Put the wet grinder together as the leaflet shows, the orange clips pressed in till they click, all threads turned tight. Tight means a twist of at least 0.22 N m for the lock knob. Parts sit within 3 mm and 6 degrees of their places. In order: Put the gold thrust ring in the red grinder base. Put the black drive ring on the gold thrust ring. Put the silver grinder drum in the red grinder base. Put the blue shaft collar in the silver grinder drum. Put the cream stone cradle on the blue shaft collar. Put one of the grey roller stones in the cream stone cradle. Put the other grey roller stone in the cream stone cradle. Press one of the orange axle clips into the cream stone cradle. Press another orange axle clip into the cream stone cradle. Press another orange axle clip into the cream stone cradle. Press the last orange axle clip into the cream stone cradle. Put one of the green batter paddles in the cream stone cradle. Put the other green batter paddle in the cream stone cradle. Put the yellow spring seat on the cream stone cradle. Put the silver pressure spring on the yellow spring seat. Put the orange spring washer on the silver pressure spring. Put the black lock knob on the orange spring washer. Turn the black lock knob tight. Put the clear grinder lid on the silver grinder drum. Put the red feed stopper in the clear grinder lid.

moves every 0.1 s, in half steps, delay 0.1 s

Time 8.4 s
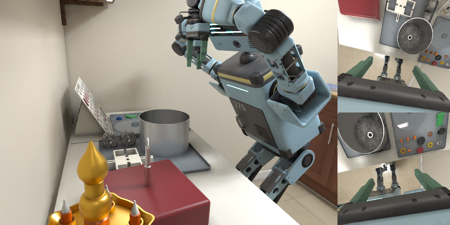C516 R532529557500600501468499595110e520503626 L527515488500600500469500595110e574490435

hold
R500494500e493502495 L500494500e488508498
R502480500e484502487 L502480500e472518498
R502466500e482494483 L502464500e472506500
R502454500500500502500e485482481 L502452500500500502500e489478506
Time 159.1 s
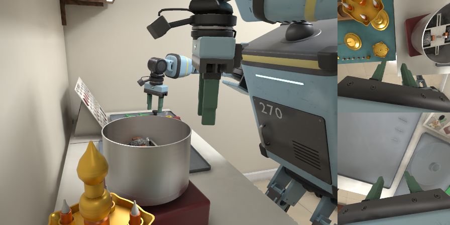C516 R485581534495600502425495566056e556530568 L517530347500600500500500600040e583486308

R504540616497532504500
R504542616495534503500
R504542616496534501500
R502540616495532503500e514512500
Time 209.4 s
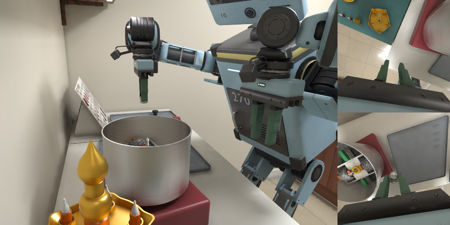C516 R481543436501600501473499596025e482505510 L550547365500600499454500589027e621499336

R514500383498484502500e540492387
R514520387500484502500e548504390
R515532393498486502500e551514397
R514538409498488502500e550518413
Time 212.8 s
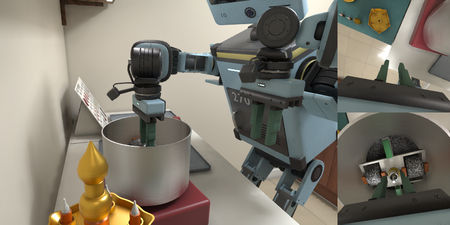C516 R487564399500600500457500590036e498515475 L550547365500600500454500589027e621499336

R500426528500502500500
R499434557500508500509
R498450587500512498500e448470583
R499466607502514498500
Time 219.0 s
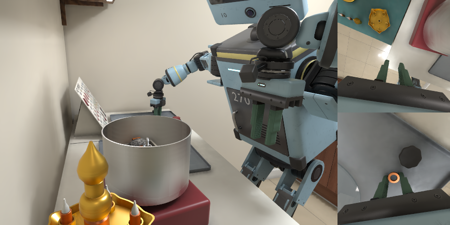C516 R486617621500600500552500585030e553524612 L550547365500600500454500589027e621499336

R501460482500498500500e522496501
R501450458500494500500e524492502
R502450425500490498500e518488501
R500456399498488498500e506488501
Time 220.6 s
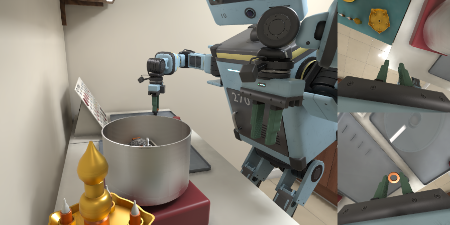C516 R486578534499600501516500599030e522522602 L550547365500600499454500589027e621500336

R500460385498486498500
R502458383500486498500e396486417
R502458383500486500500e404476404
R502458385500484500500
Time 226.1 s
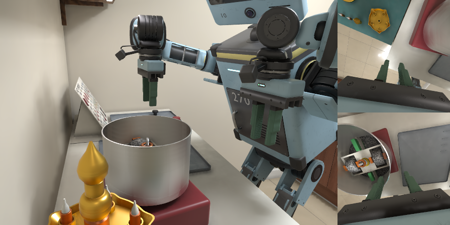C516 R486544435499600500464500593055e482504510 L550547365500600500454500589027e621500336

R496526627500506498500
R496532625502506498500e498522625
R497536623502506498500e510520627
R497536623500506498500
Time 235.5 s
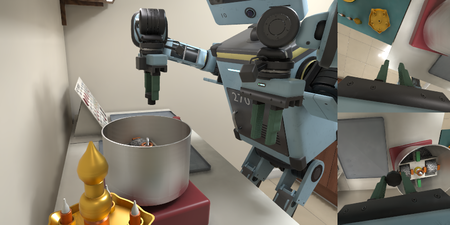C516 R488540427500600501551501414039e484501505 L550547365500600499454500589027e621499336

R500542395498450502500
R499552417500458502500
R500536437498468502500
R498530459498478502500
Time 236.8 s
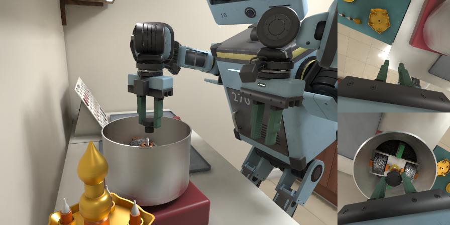C516 R488552401499600500582501443039e498508477 L550547365500600500454500589027e621499336

R491524491498498500500
R495528493e498508498
R498526498
R498518500
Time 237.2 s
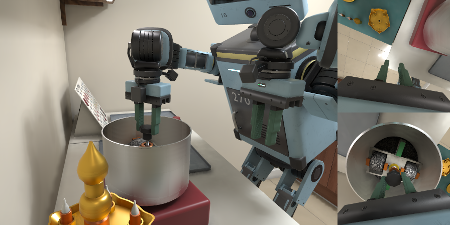C516 R487557400500600500583500444040e499511475 L550547365500600500454500589027e621500336

R498510500
hold
hold
R498504500500544498500
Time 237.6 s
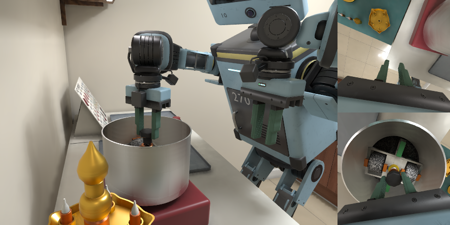C516 R487559399500600500583500444039e498511475 L550547365500600500454500589027e621500336

R498504500500590498500
R498504500500604498500e502496500
R498504500498604498500
R498504500498606498500
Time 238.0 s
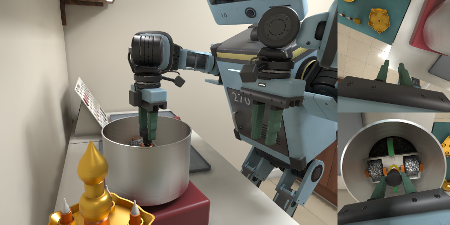C516 R487559399499600500544501410039e499511475 L550547365500600500454500589027e621499336

R496504499498606498500
R496504499498606498500e499496504
R496504501496606499500
R496504501498606500500
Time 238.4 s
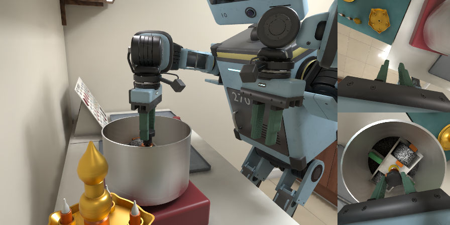C516 R487559399500600501467501406039e499511474 L550547365500600500454500589027e621499336

R496504501498606500500
R498504502498606500500
R498504502498606500500e495496503
R498504502500606500500
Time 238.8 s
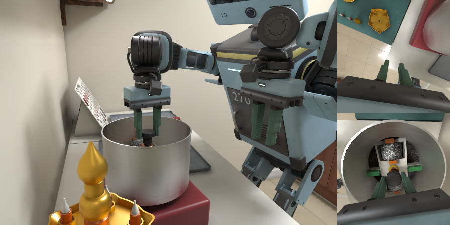C516 R487559399500600500410500457039e499511475 L550547365500600500454500589027e621499336

R498504502500606500500
R498504502500606500500e500496502
R498504502500606498500
R498504502498606498500
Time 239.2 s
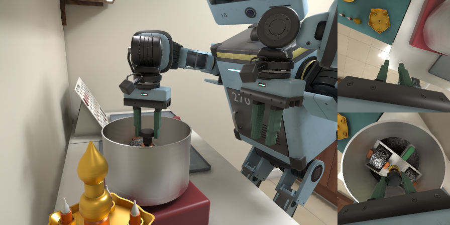C516 R487559399500600500410500544039e499510475 L550547365500600500454500589027e621500336

R498504502498606498500e497496504
R498504502498606498500
R498504502498606498500
R498504502496606497500
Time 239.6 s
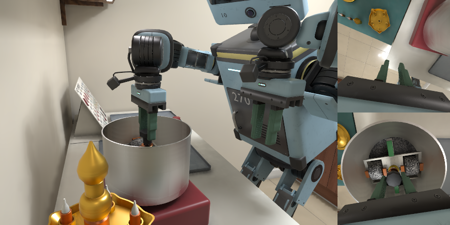C516 R487559399499600501459499591039e499509475 L550547365500600500454500589027e621499336

R498504502496606497500e495494505
R498502500496606497500
R498502500496606499500
R498502500498606500500
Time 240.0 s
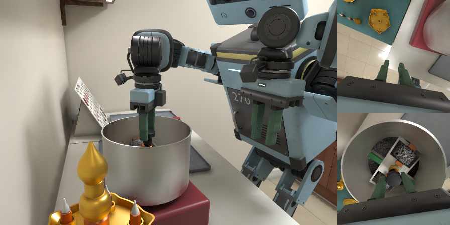C516 R487559399500600501536499593039e500508475 L550547365500600500454500589027e621499336

R498502500498606500500e499490506
R498502500498604502500
R498502502498596502500
R498502500498560502500
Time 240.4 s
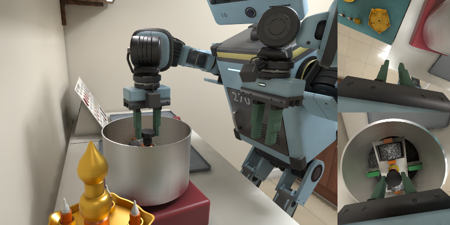C516 R487559399500600501595499531039e499507475 L550547365500600500454500589027e621499336

R498502500500522502500
hold
hold
R498502500500500500510
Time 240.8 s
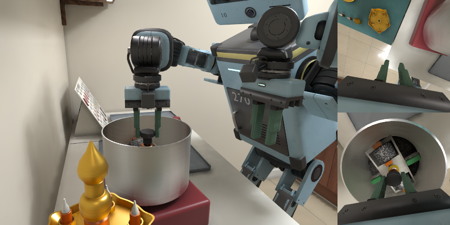C516 R487559399500600500599500513039e500507475 L550547365500600500454500589027e621499336

R498502500500500500509
R498502500
hold
R500500500500492502500
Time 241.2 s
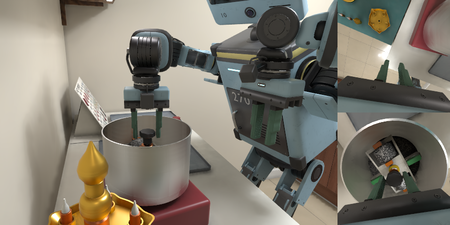C516 R487559399501600500599499513048e499507475 L550547365500600500454500589027e621499336

R500500500500480502500
R502500500500454500500
R502500500500420500500e498502502
R500500500500400500500
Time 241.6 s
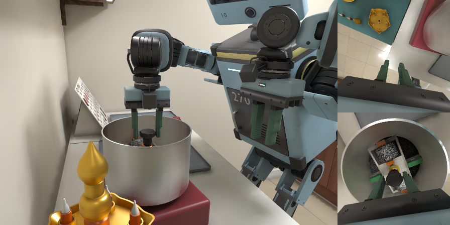C516 R487559399500600500595500531048e499507475 L550547365500600500454500589027e621499336

R500500500500394502500
R500500500500392502500e498504500
R500500502502392500500
R500500500502394500500
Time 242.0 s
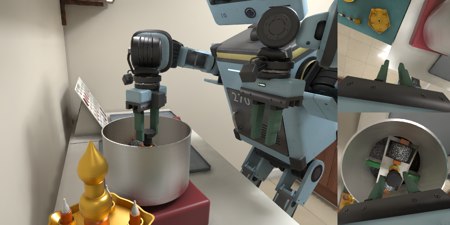C516 R487559399500600500545500589048e499508476 L550547365500600500454500589027e621500336

R500500500500394502500e498502500
R500500500500392502500
R500500500500392502500
R500500500502392500500e503502496
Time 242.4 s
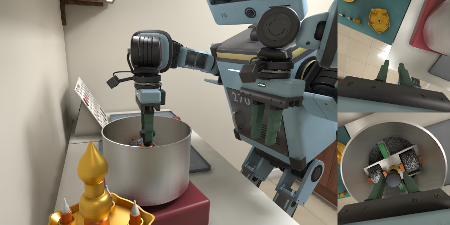C516 R487559400500600500466500594048e499509476 L550547365500600500454500589027e621500336

R500500500502392502500
R500500500500392502500
R500500500500394500500e500500500
R500500500502394500500
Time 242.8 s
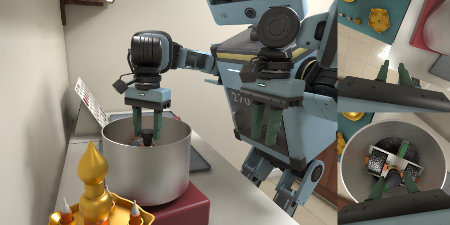C516 R487559400500600500404500529048e498510475 L550547365500600500454500589027e621500336

R500500500502392502500
R500502500500392502500
R500500500500394502500e498500502
R500500500500394502500
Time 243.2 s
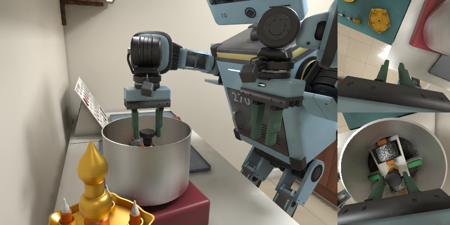C516 R487559400500600500409500460048e498511475 L550547365500600500454500589027e621500336

R500500500500392500500
R500500500502392500500e503502496
R500500500502392502500
R500500500500392502500
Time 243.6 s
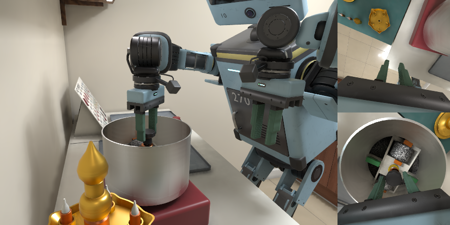C516 R487559400500600500467500406048e498512475 L550547365500600500454500589027e621500336

R500500500500394502500e498500502
R500500500500394502500
R500500500500392500500
R500500500502392500500e504496499
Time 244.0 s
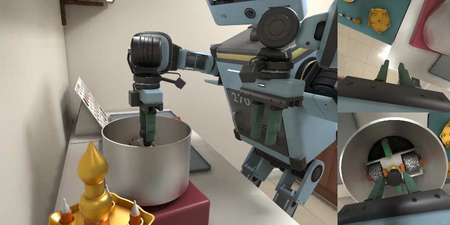C516 R487559400500600500546500411048e498512475 L550547365500600500454500589027e621500336

R500500500502392502500
R500500498500418502500
R500504500500460500500
hold
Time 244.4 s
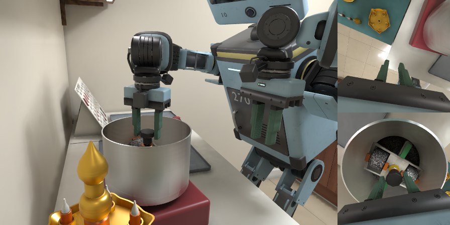C516 R487559400500600500594500466048e499512475 L550547365500600500454500589027e621499336

hold
R500500500500502500460
R500500500500502500460
R500500500500500500460
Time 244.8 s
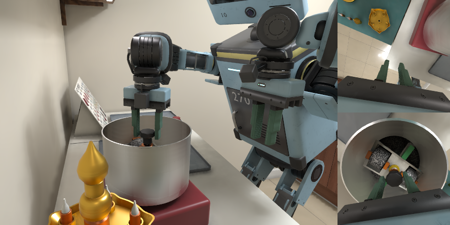C516 R487559400500600500595500470048e498512475 L550547365500600500454500589027e621499336

R498500500500500500490
R498500500500526500490
R498500500500570500490
R498500500500600500500e502492502
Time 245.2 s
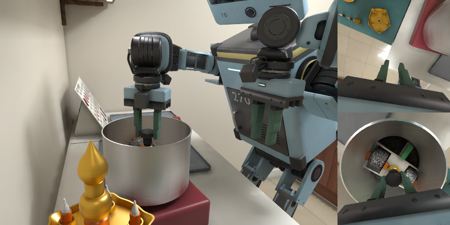C516 R487559399500600500593500463039e499512475 L550547365500600500454500589027e621499336

R498500500498610498500
R498500502498612498500
R498500502498612498500
R498500500498610498500e500494502
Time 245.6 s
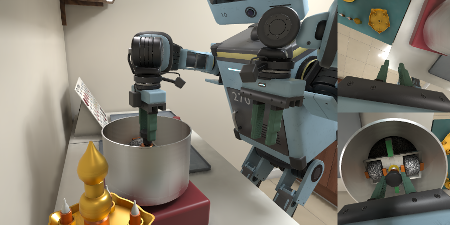C516 R487559399499600501529501404039e499512475 L550547365500600500454500589027e621499336

R498500500498610498500
R498500502498612500500
R498498502498612500500
R498498502498612500500e497494506
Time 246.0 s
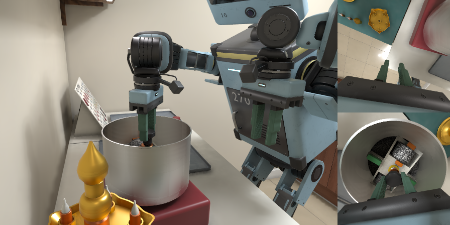C516 R487559399500600501458501409039e499511475 L550547365500600500454500589027e621499336

R498498502498610500500
R498498502498610500500
R498498502498612500500
R498498502500612500500e500494500
